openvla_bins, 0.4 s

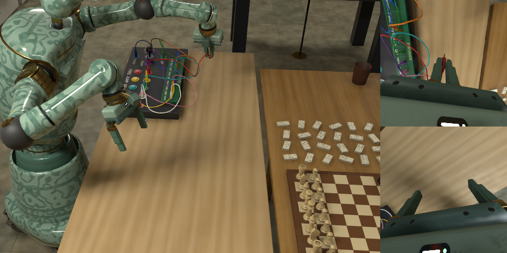R -171 27 1364, 31 84 45, -44 55 -71, 110. L 80 -298 1879, 8 60 79, 96 18 -24, 10. Base. Camera 1840, 1 -80 -60

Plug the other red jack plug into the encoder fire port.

128 128 128 128 128 128 255 98 112 149 91 60 79 1 128 128 128
